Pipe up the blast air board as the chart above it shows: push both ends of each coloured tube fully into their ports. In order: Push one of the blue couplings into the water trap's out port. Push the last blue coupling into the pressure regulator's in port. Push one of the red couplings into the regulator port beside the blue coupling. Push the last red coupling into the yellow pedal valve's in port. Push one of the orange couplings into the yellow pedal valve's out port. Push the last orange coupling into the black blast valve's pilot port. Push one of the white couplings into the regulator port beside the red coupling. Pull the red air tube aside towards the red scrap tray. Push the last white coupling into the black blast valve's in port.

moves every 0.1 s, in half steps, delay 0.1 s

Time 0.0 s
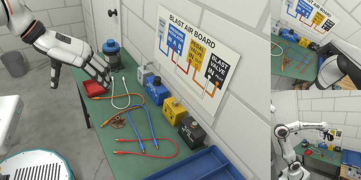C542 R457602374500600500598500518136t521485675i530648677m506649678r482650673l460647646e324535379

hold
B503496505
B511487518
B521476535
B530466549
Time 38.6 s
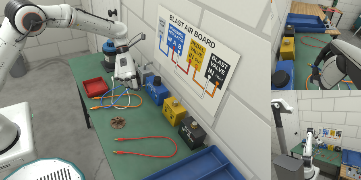C542 R508666440537593504496506400000t525553654i527579657m509564589r486561580l468559572e413562407

R496518518495462502500
R496518518495464502500
R495522519497464503500
R496528522497466503500
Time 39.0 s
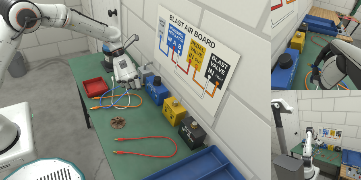C542 R507670445533594510524502403000t525553654i527579657m509564589r486561580l468559572e410559406

R499548532497474503500
R502566541496484505500
R510564536497492503500
R516546521
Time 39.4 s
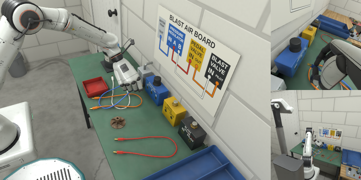C542 R506681453527595513543500410000t525553654i527579657m509564589r486561580l468559572e412563410

R510524508
hold
hold
Rt500505498i500494496r499501499
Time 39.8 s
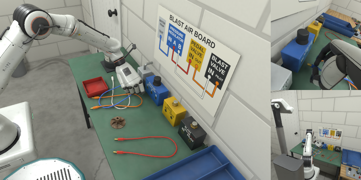C542 R508688456527595513544500410000t525553654i527579657m509564589r486561580l468559572e415569413

Rt500502499i500496498
hold
Rm500500501r500499500
R501496496r500499501l501500501
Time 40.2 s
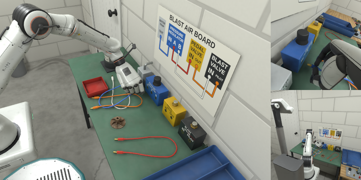C542 R508688456527595513544500410000t524552655i526579657m509564589r485562579l468559572e415569413

hold
hold
R499498497
hold
R503500499499502502500
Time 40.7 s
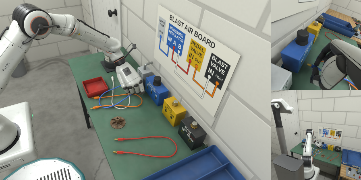C542 R509688456527595513544500410000t525552655i526578657m509564590r485561580l469559573e415569413

R511502504498504506500
R516502508497504508500
R514502507497502508500
R509500503
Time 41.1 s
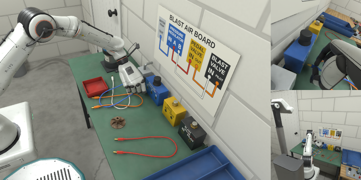C542 R511688457523597511542500409000t525552655i526578657m509564590r485561580l469559573e417572415

R508500501t500504498i501495497
R508496503t500503499i501496498
R508498503
R506498500497502501500
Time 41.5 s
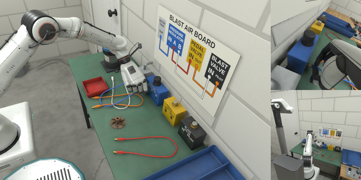C542 R513688458522597511542500409000t525552654i526578657m509564590r485561580l469559573e418575415

R506496500496502505500
R504494501498502506500
Ri500496497
hold
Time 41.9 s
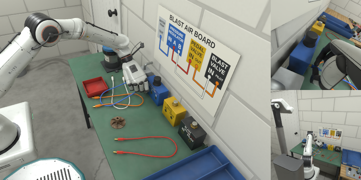C542 R514688459519598508540500409000t524552655i526579657m509564590r485561580l469559573e420577416

hold
Ri501496498
Rt501502499i501497498m500500501
R500498500m500499503r500499502l501499502
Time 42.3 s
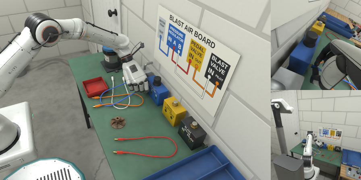C542 R514688459520598508541500409000t524552655i526579657m509564590r485561580l469559573e420578416

R502496501t500501500i500498499m500499504r500499503l501499503
Rm500499504r500499503l501499503
Rt500501499r500499502l501499502
Rm500500502r500499502
hold
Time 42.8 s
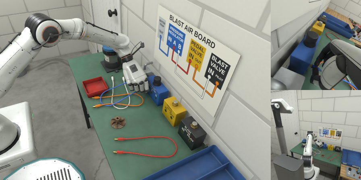C542 R514688459519598508541500409000t524552655i526579657m509562595r486559584l469557576e420578417

Rt501506498i501494497m500500502l501500501
R501498498t502511496i502489495m499500500l501500500
R502498501t502515493i503485492m500501497r500501498l500501498
R506498502t503516492i504484490m500500496r500501496l500501497
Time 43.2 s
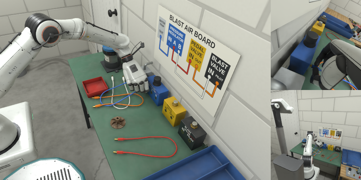C542 R514688459520598508541500409000t524552654i526579657m509562596r486559585l470557577e420578417

R509498503t503519490i504481488m500500496l500501497
R514496509500500500500t503522488i500478484m500501497r500501497l500501498
R514492514504500501500t506524486i497476482m500501497l500501498
R516496510508498503500t510527484i504473480r500502498
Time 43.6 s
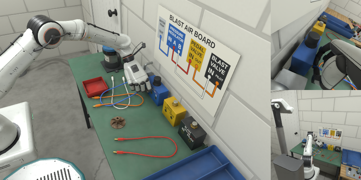C542 R516688460519598508540500408000t520554654i529578657m509563591r486560581l469558574e421580417

R512498509511498506500t510530482i506470478
R509496510513498505500
R512498509515498505500i507470478
R512500509514498507500t509529481
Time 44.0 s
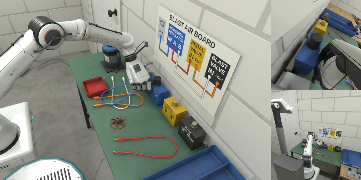C542 R517688461516598515539507408000t520554654i526579657m509563589r486561580l468559572e422580416

R512502507512498507500
R510500502512498507500
R508498503511498504500
R506496507
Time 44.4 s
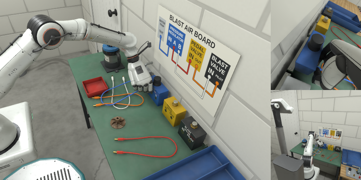C542 R518688462512596524539518410000t519554654i526579657m509563589r486561580l468559572e424577412

hold
hold
R503498503t509526484i506473481m500501499r499500499l501501499
R498498499t508522488i505477485m500501498r499501498l500501498
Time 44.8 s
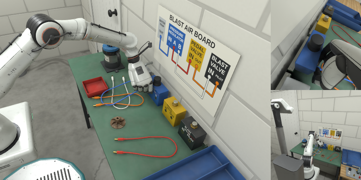C542 R518688462511596526538520410000t519554654i526579657m509563589r486561580l468559572e424577412

R497500497t507518490i504480487m500501497r500501497l500501498
R495500496t506514493i503484491m500501496r500501497l500501498
R497500497499498502500t506510495i502489493r500501497l500501498
R496500499t504505498i501493496m500501498r499502498
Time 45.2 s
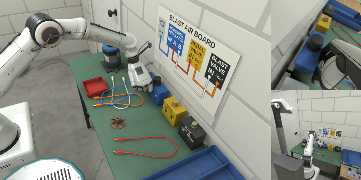C542 R518688461511596527539521410000t521554654i527578657m509565586r486562577l468560570e423575411

Rt504503498i501496497m500500501r499501500l501500500
Rt503503499i500496498m500499503r500500502l501499502
Rt501502500i500497499
R499498497t500501500i500499500m500500499r500500499l500500499
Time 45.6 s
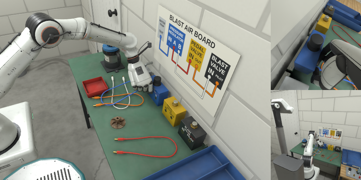C542 R518688461510596527539521410000t523553654i526579657m509565586r485562577l468561570e423575411

Rt499500500i501500500m500501497
R496496499t499499500i500501500
R494492498t499498500i500502500
R491484497496500492500t500497500i500503500
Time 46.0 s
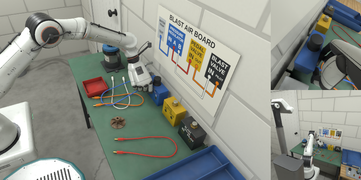C542 R518688461510596526539521410000t522552654i526580657m509566584r486562576l467561569e423575411

R487476495491498484500t501494500i499507499m500498506r500498504l501499502
R481468495489498479500t502495500i499507499m500496510r500496510l501497506
R477466494487498478500t502497500i499504500m500497515r500495509l502495509
R473468492489498479500m500501510r500498509l502497510
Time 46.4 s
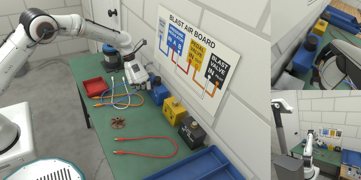C542 R515683460519596522542512410007t523546654i525587656m509563590r486559581l468559572e419571411

R476474491490500481500m500500509r500500504
R485484494m500500503r500500503l501500505
R495494496497500497500m499500503r500500503
Rm499500503r500500503l501500503
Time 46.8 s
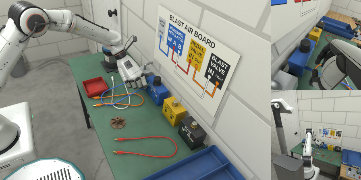C542 R511678459531594516543501410008t524545654i525588657m509562602r486557589l469556582e413566412

Rm500500503r500500503
R498496495t500498500i499502499
R490488481497490501500
R480478467495480502500i500501500r500500501
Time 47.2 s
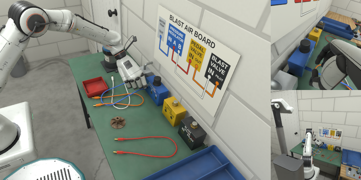C542 R511678459531594515544500410008t524545654i525588657m509562605r486557593l470556585e413566412

R478474460493472502500
R483478460493466502500
R486484457493464502500
R486486457493466502500
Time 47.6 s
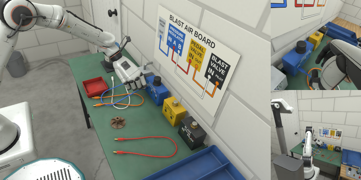C542 R507674451527595516561496421011t524544654i525590657m509562605r486557594l470556585e407556404

R489486455493464502500
R491486454495464502500
R489488453495464502500
R490488452496464501500
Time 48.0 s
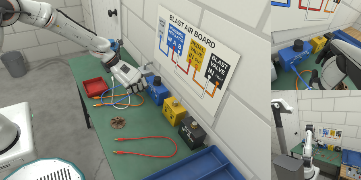C542 R505671442520596518580494441011t524544654i525590657m509562605r486557594l470556585e402548393

R491490450497464501500
R491490448497464501500
R492490446497464501500
R492492446499464502500
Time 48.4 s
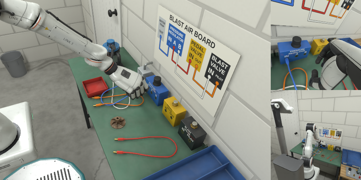C542 R502670432514597520594494466011t524544654i525590657m509562605r486557594l470556585e397542382

R493494444499464502500
R492494440501466503500
R492496435509472505500
R493498431512476507500
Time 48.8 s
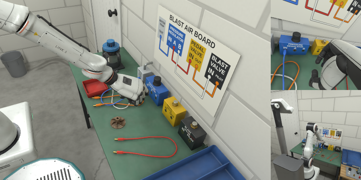C542 R500668420506597523600495493011t524544654i525590657m509562605r486557594l470556585e394539373

R496500435509474505500
R495502443506470502500
R494504447502468501500
R495502449500466500500
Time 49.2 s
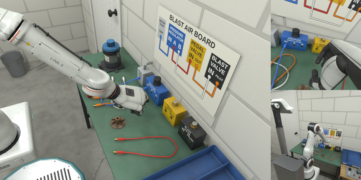C542 R499668407497595530599498514011t524544654i525590657m509562605r486557594l470556585e395538366

R496502452500466500500
R496504454500466500500
R497506456500466500500
R496506458500464500500
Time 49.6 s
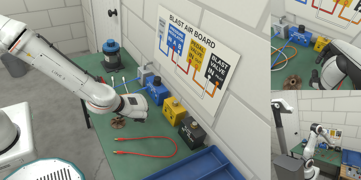C542 R498669397491596528592498539011t524544654i525590657m509562605r486557594l470556585e400540361

R498506459500464500500
R497506461500466500500
R497508463500466500500
R496508464500466500500
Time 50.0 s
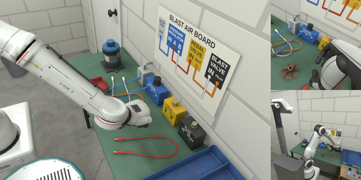C542 R497671388484596524578497563011t524544654i525590657m509562605r486557594l470556585e408544356

R496510464498464499500
R497510467498464499500
R499510468497466501500
R498510470497466501500
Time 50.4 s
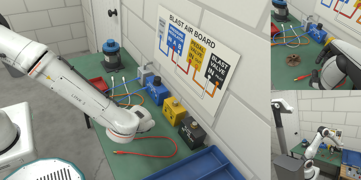C542 R496673380479596519558497581011t524544654i525590657m509562605r486557594l470556585e416549352

R496512471497466501500
R496512471499466502500
R498514471499464502500
R497516473497464501500
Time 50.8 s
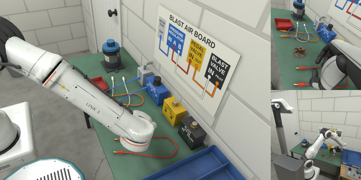C542 R496675373475596511535498593011t524544654i525590657m509562605r486557594l470556585e423555349

R496520475497466501500
R496522475497468503500
R497534473498478506500
R496540475500492506500
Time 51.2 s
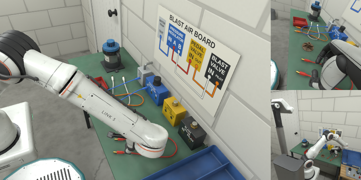C542 R495680366472596503510500600011t524544654i525590657m509562605r486557594l470556585e431563348

R495528483
R498508495
hold
hold
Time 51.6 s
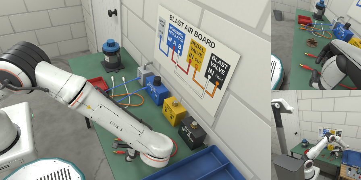C542 R495686363469595502506500600011t524544654i525590657m509562605r486557594l470556585e435568346

hold
hold
R496498501
R495498502
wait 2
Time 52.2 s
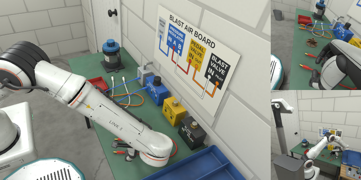C542 R495686363469595502506500600011t524544654i525590657m509562605r486557594l470556585e435568346

hold
R483508505500498500500
R469520510500494500500
R466528511500494500500
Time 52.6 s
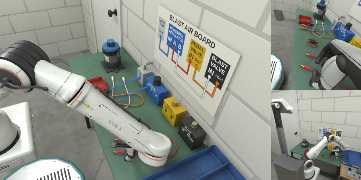C542 R493687364469595502505500600011t524544654i525590657m509562605r486557594l470556585e435567346

R474528507500496500500
R482530504500498500500
R489528502500498500500
R496526501
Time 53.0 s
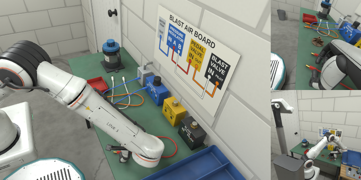C542 R488694365469595501502500600011t524544654i525590657m509562605r486557594l470556585e435568347

R497524501
hold
R498502499
Rt500500501
hold
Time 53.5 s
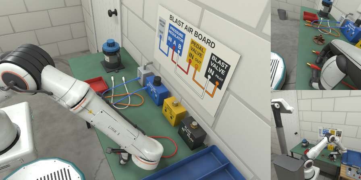C542 R488698365469595501502500600010t524544654i525589656m509562605r486557594l470556585e437570347

Rt500503501i500498501
Rt500505500i500496500
R500502500i500495500
Ri500495500
Rt499502501i500496501
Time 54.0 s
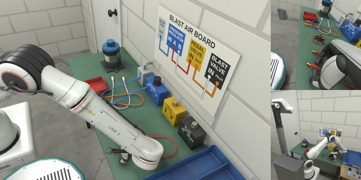C542 R488698365469595501502500600003t525549654i525585656m509562605r486557594l470556585e437570347

R497500501i500496501
Rt499503501i500496501
Rt500503500i501495500
Rt500500499i500498499
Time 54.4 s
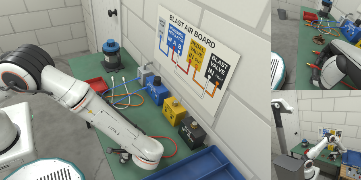C542 R488697365469595501502500600000t524551655i526581657m509562605r486557594l470556585e437570347

R498496499t500502498i500497498m500500498r500501498l500500498
R498490499m500500496r500500496l500500496
R498482499t501504499i501496499m500500495r500500496
R497478501m500500495r500500496l501501497
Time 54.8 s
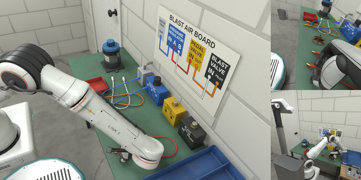C542 R488696365469595501502500600000t524551654i526578656m509562602r486557591l470556582e436570347

R497474501t500504499m500500496r500500496l501501496
R498470499i500497499m500500496r500500496
R498470499i500496498m500500496r500501496l500501497
R498472499t500504499m500500496r500501496l500501497
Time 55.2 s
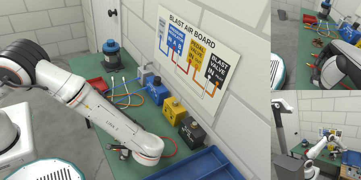C542 R488691365469595501502500600000t524552654i526578657m509562596r486557586l470557578e434567347

R497482501m500500496l500501497
Rt501505498m500501497r499501497
hold
Rm500501499r499502499l500501499
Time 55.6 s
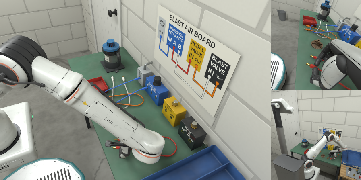C542 R488688365469595501502500600000t524552655i526578657m509563592r486558582l470558574e433565348

R498492499t501506498i501495498r500502499
R498462499500500494500t501509496i501492496
R500428500498500489500t501510495i502490495m500500499
R502402501495500483500t501511495i502489494r500501499l500500499
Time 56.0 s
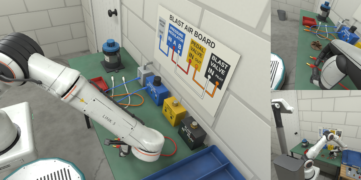C542 R488683365472596500502500600000t525552655i526578657m509563591r486560581l469559574e431563348

R504394501496500482500
R504392501497498480500t502513494i503488493
R502394501496498482500l501500500
R504394501495500479500t502514493i502487492
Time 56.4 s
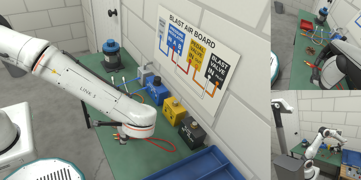C542 R490661365487599497501503600000t525553655i527578657m509563590r486561580l469559573e417550351

R504394501495500479500i501486492m500500501r500500501l501500501
R504394501495500479500m500500502l501499502
R504394499496500477500t502515492i503485491r499499501
R506396502497498478500t502516492
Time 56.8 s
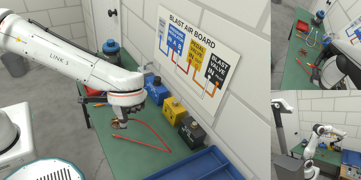C542 R492638365503600493502507600000t525553655i526578657m509563591r486560581l469558574e401541355

R506396502496498477500t502516491
R507396505496498477500t502517491i503484490
R506394507496498475500
R507398509496498477500t502518490i502483489r500501500
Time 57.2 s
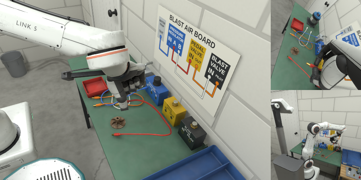C542 R495615366521597490502509600000t525553655i530578657m509563592r485560582l469558574e387536357

R509400512496498477500
R510400519496496477500t503518490i498482488m500500499r500501499l500501499
R508402524497496478500t504519490i500481488
R507420528507504481500t505520489i501480487m500500498
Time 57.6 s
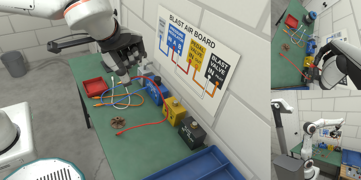C542 R498593369538592488502512599000t523553655i529578657m509563592r485560581l469559574e377534360

R505438532517516483500
R503462527524522487500
R502474524525524490500t505521488r500501498l501500499
R501484522525526494500
